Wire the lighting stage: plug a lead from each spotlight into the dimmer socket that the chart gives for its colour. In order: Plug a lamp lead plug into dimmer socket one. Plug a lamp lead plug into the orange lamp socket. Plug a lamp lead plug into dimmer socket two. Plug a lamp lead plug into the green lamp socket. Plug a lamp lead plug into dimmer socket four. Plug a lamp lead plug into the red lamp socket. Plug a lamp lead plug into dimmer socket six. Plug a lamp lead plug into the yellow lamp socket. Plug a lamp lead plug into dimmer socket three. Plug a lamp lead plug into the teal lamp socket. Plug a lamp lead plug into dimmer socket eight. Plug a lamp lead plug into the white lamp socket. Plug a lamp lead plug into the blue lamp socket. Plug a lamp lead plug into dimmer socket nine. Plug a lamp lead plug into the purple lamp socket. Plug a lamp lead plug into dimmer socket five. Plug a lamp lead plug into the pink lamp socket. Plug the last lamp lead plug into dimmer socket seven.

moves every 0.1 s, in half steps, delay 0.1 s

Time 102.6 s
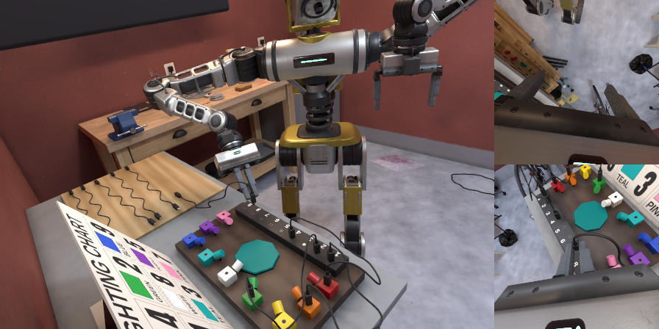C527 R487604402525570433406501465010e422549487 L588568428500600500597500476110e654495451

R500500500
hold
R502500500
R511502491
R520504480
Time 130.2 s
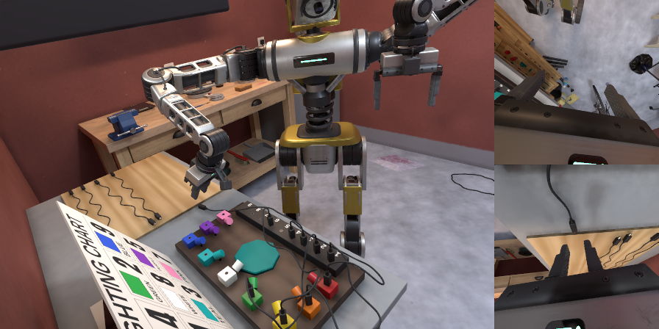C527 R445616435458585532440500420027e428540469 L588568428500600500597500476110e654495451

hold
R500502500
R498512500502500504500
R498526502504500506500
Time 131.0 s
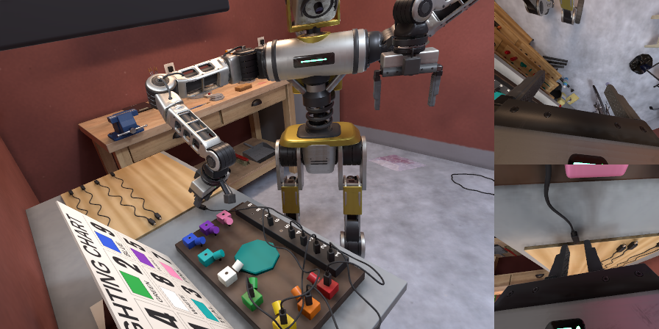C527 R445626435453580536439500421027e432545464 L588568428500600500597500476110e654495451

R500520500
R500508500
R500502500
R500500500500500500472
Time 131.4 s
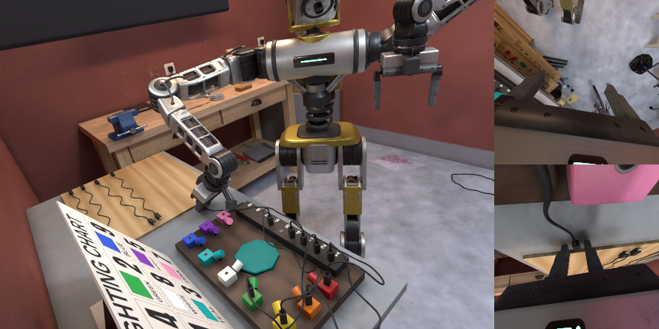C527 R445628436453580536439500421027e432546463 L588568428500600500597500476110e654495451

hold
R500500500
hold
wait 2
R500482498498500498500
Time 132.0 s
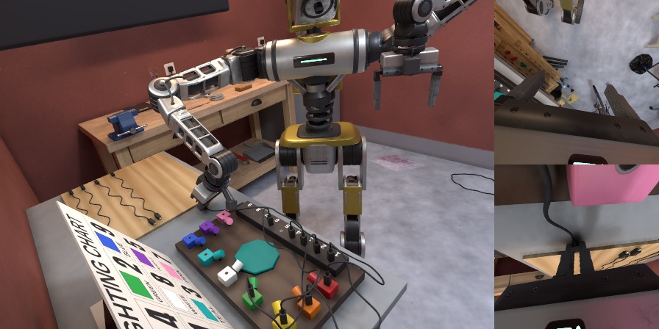C527 R445628436453580536439500421010e432546463 L588568428500600500597500476110e654495451

R502460496494502496500
R507432483481506493500
R512410469467510491500
R516398455453514484500
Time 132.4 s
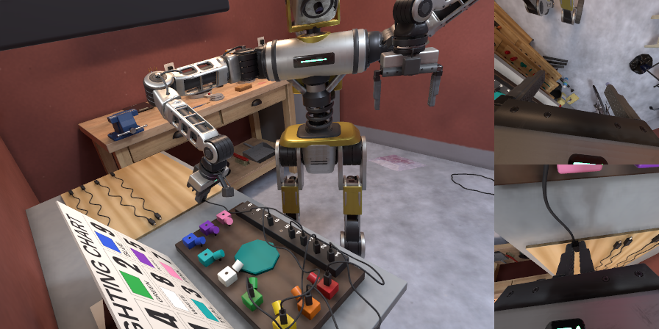C527 R446617433457586528437494423010e430542467 L588568428500600500597500476110e654495451

R522396444444518478500e471456565
R525396436442520475500
R525396432442520473500
R524400430441520471500
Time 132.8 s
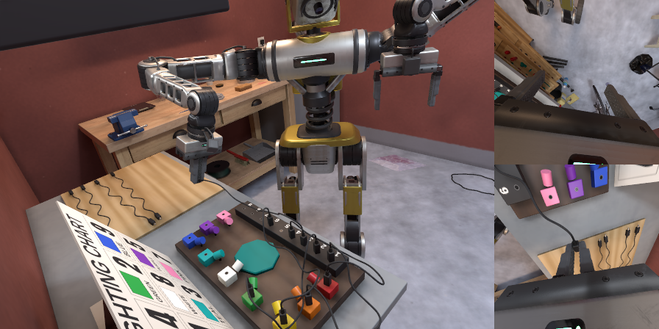C527 R451594420473596494425475439010e424533480 L588568428500600500597500476110e654495451

R528406427443520466500
R532428419445520464500
R533456409447520462500
R535500407447518460500e496520504
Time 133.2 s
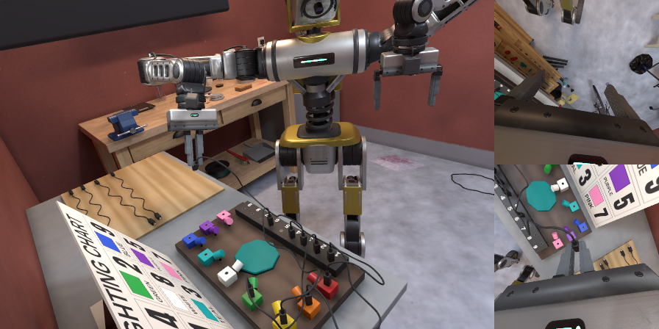C527 R457576403493590456410475463010e422532487 L588568428500600500597500476110e654495451

R533538411448516458500
R525572434453512460500
R517592459461510465500
R512592477474506476500
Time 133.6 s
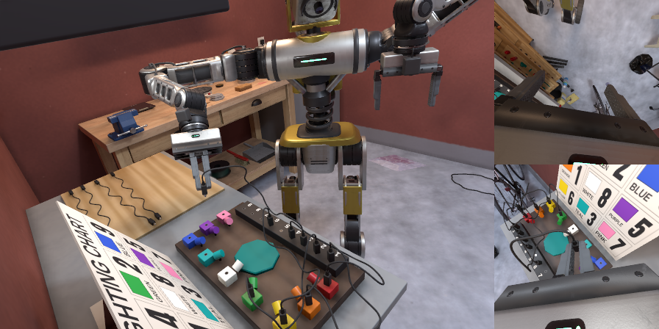C527 R463588385511565425402496481010e421542488 L588568428500600500597500476110e654495451

R509580485487502487500
R507560491496500494500
R504538496
R502516498
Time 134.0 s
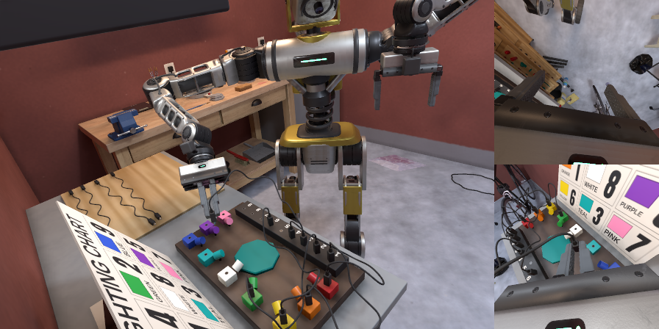C527 R465600383515559421402501482010e422548487 L588568428500600500597500476110e654495451

R500506500
hold
hold
hold
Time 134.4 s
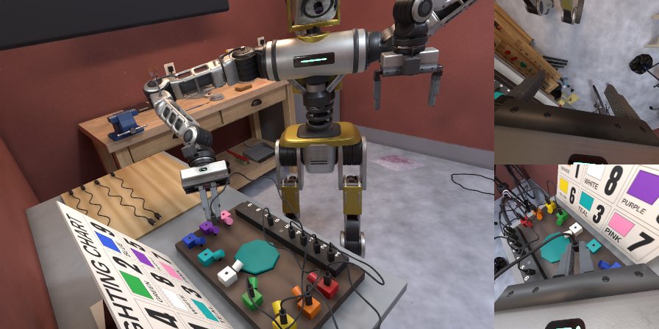C527 R465602383515559421402501482010e422549486 L588568428500600500597500476110e654495451

hold
hold
R489502489
R480508478e503492486
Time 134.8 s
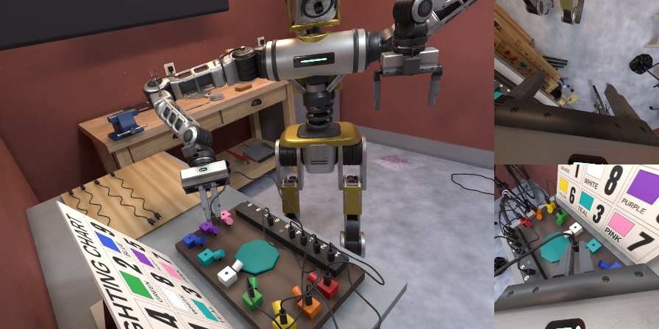C527 R465602383515560421402501482010e422549486 L588568428500600500597500476110e654495451

R473514470498500502500
R469518466
R476530476
R485538485
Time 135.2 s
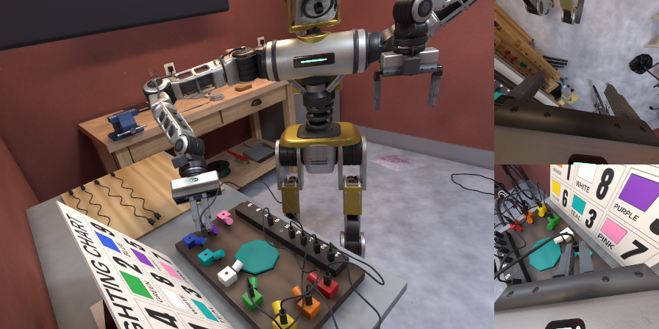C527 R459605376514559420402500482010e423549483 L588568428500600500597500476110e654495451

R493536493
R496528496
R498522500
R500522500
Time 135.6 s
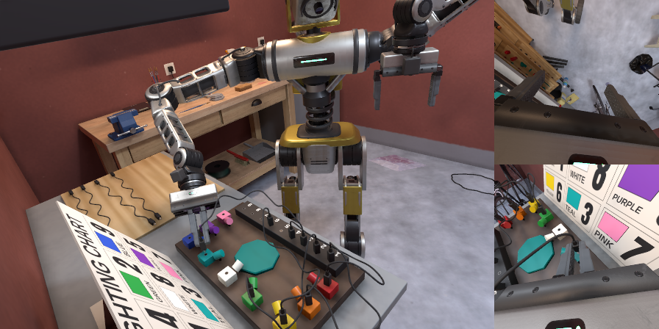C527 R457613375514559421402499482010e424553480 L588568428500600500597500476110e654495451

R500522500
R498526502
R498528500
R498528500
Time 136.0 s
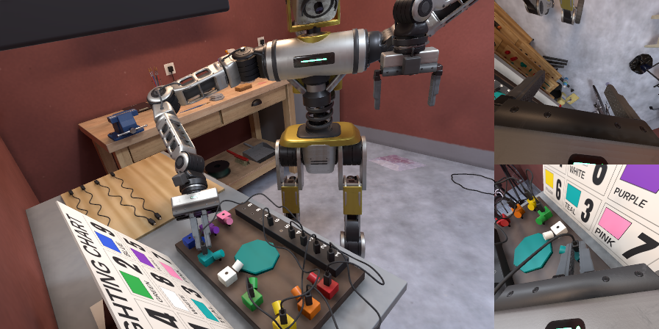C527 R457615375514558419402499482010e425555481 L588568428500600500597500476110e654495451

R498528500
hold
hold
hold
R498508500
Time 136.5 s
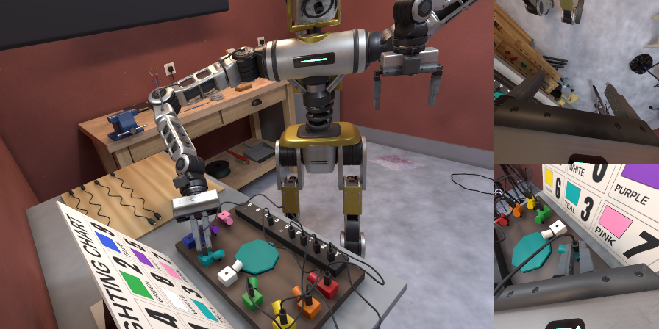C527 R457616375514557419402499482010e425556481 L588568428500600500597500476110e654495451

R500500500
R500498500
hold
hold
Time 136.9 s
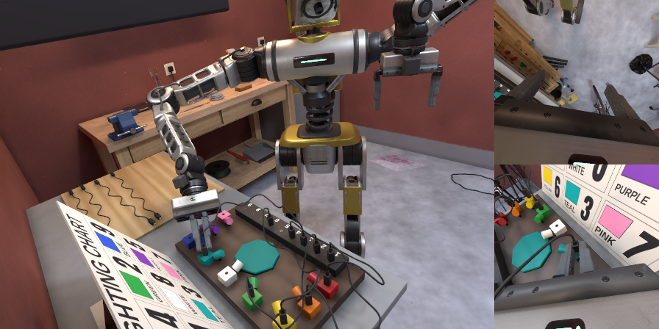C527 R457616375514559421402500482010e425555480 L588568428500600500597500476110e654495451

hold
R500496500500500500511
hold
hold
R498502502
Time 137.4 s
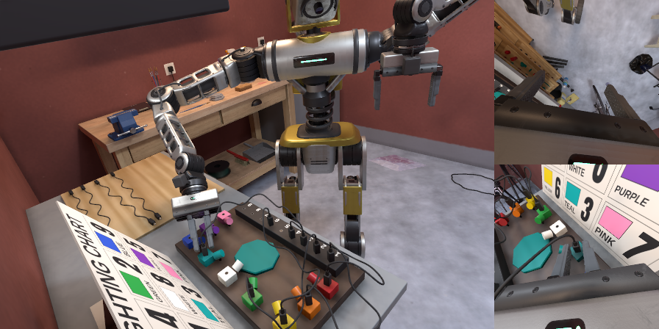C527 R457615375514559421402500482021e425555480 L588568428500600500597500476110e654495451

R498498504
R499490508e496484502
R497474514502500498500e491476513
R496456524503504492500e486470527
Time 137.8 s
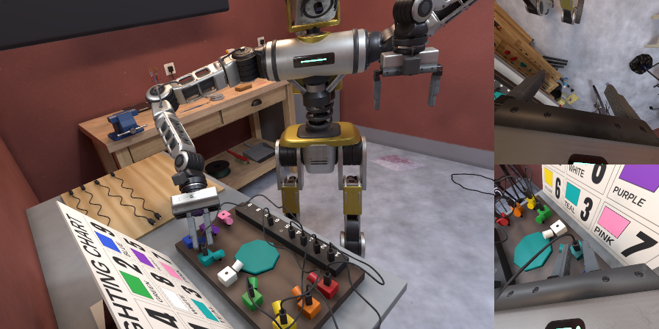C527 R457614376514559421402500482021e424554481 L588568428500600500597500476110e654495451

R492436531508514479500
R488422531515526463500
R484424531524538446500
R478434532529546435500
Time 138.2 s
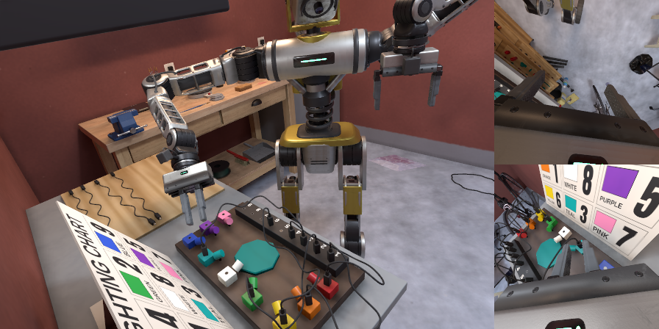C527 R455599382516562423402521498021e421546488 L588568428500600500597500476110e654495451

R469460537531552433500
R457494544533554433500
R450518550535556435500
R444534557535558437500
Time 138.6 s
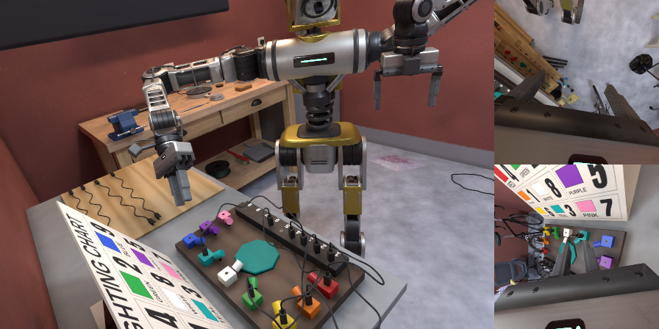C527 R447593391521570432432560542021e419543497 L588568428500600500597500476110e654495451

R443538559535560441500
R441538561538560443500
R441538561540560443500
R441536559540562447500
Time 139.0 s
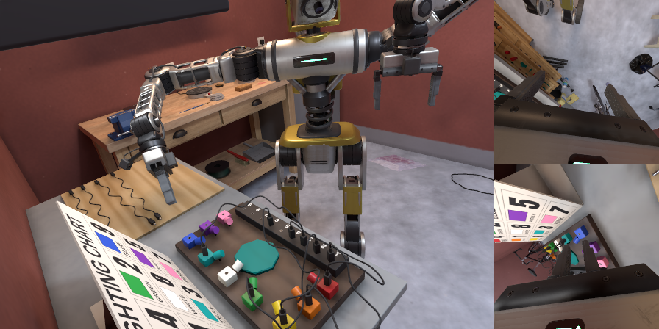C527 R433602406527578443498559580021e419543508 L588568428500600500597500476110e654495451

R441536561540564449500
R441534561540566451500
R443534561541564457500
R444534557539560461500
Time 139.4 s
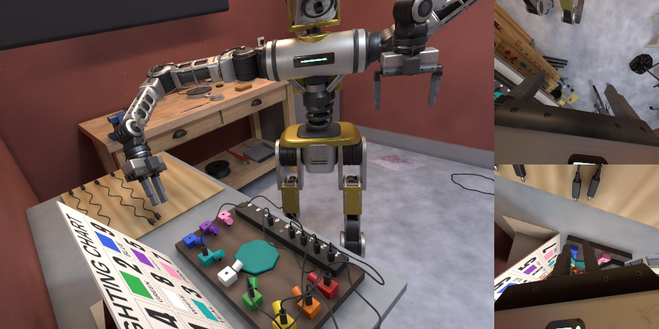C527 R422609418531582452550529582021e419543512 L588568428500600500597500476110e654495451

R452530548532548469500
R465520535521530482500
R480512522511514491500
hold
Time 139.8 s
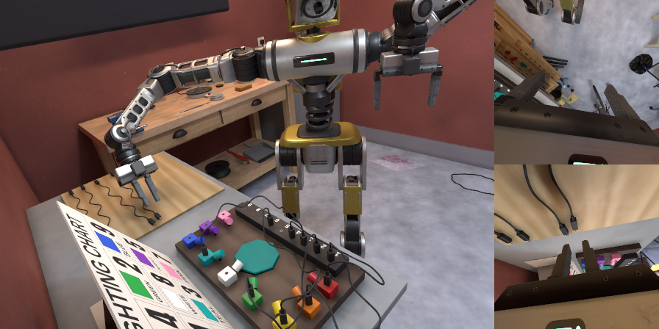C527 R413614427534585459576501565021e419543513 L588568428500600500597500476110e654495451

hold
hold
hold
R502510500491500493500
R504520500483500485500
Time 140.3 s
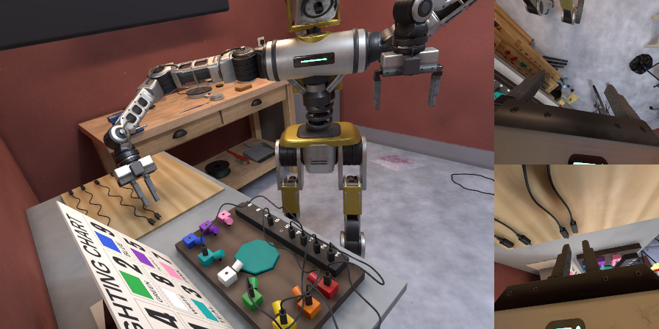C527 R412614428534585459576500565021e419544513 L588568428500600500597500476110e654495451

R506530502478500482500
R506532502478500482500
R502530500485500487500
R500524500
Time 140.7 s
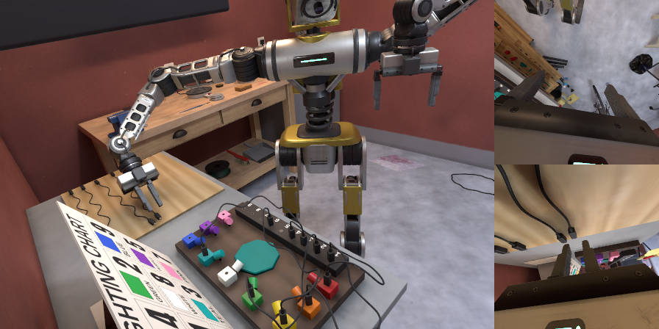C527 R413621428545572447576500565021e419546512 L588568428500600500597500476110e654495451

R500520500
R500518500
R500512500
R500506500
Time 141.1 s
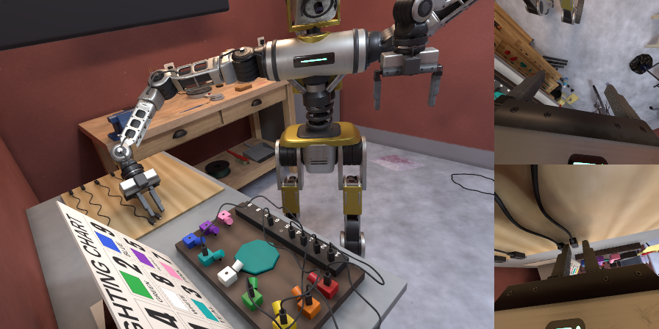C527 R414625428546571446576500565021e419548510 L588568428500600500597500476110e654495451

hold
hold
R500500500500500500478
hold
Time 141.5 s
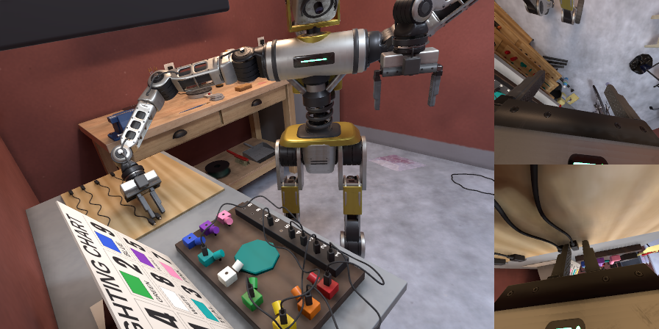C527 R413626428546571446576500565021e419548510 L588568428500600500597500476110e654495451

hold
hold
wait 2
R500486500498498502500
R502470500495492506500
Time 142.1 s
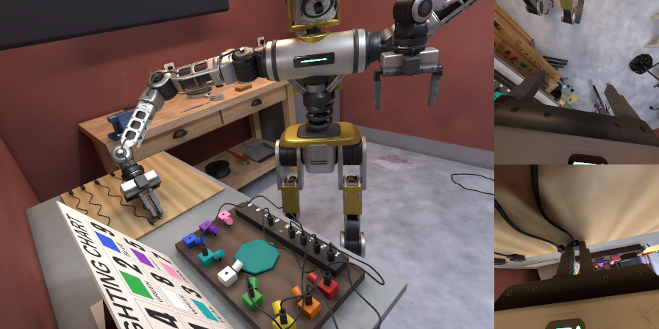C527 R414626428546571446576500565010e419548510 L588568428500600500597500476110e654495451

R508452497485478517500
R518442497474464528500
R528440494467452539500
R537446491462446545500
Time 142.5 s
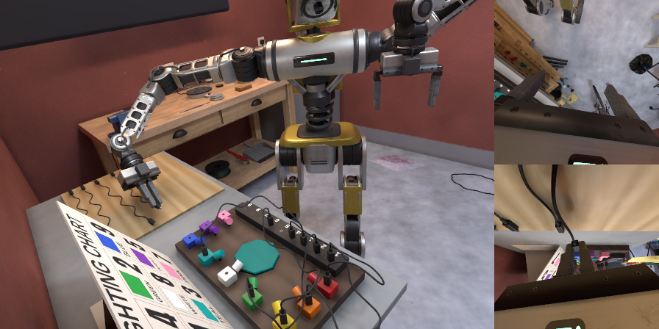C527 R416615428545571445560522577010e420545515 L588568428500600500597500476110e654495451

R541448491460442549500
R543452490462442549500
R547458490462442549500
R553468490462440549500
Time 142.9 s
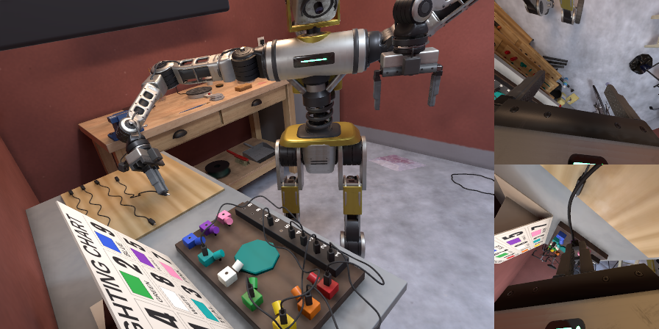C527 R425604425542571444508559581010e421541521 L588568428500600500597500476110e654495451

R557482489462442551500
R563492489462442551500
R565498489462442549500
R565500489464442551500
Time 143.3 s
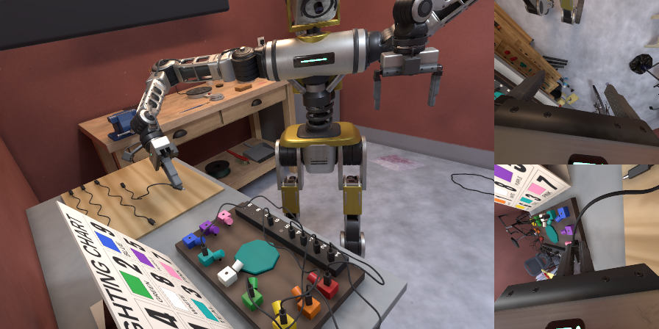C527 R438600423540571442451570552010e421540524 L588568428500600500597500476110e654495451

R565502491464440551500
R567500491464440551500
R567500489466442553500
R567500489466444553500
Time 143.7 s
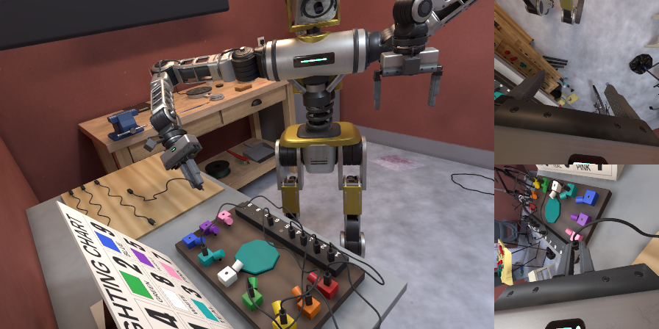C527 R453600421538571440413550503010e421541522 L588568428500600500597500476110e654495451

R567502489468444551500
R565502489470446549500
R561508485475458538500
R553514482484472525500
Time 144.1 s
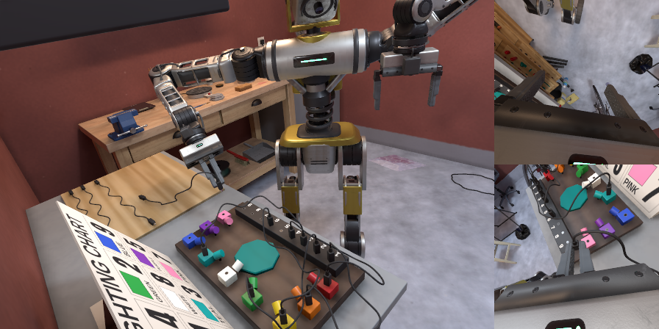C527 R467601418536571439410510458010e420543516 L588568428500600500597500476110e654495451

R537518483491486513500
R521516488e498502472
R507508493e499496486
R500502498500500500500e500498496
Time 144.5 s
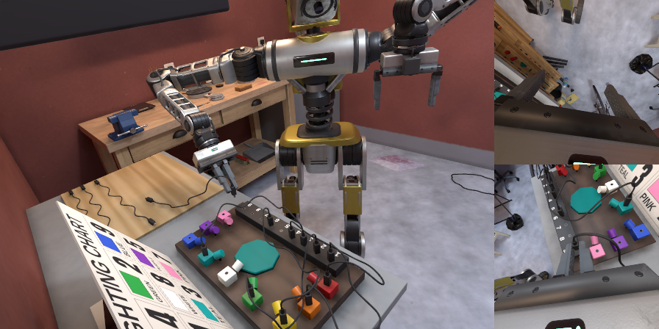C527 R474604414536570438414500450010e419546508 L588568428500600500597500476110e654495451

Re500500500
hold
hold
R511502491
